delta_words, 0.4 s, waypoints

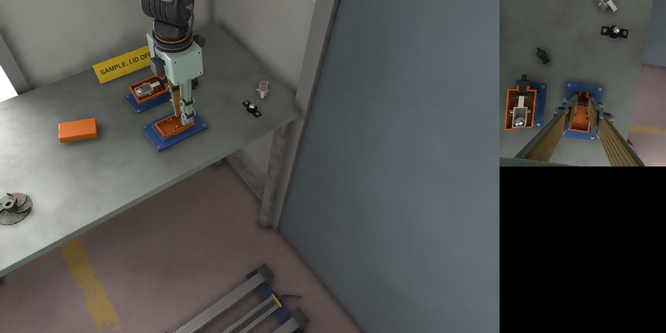R -141 787 748, 1 100 2, 60 1 -80, 27. Camera 835, 5 81 59, 100 -6 0

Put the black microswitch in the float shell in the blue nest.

R up 2 tipaway 0 close 5
